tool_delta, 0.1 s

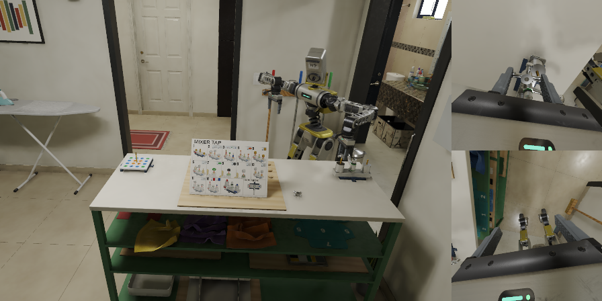R 372 665 2045, 0 100 0, -43 0 90, 110. L 714 768 1534, 0 100 0, -7 0 100, 55. Base. Camera 927, 1 44 90, 100 -3 0

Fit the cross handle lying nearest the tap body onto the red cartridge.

R500500500 L438504500500500504492 B500500500
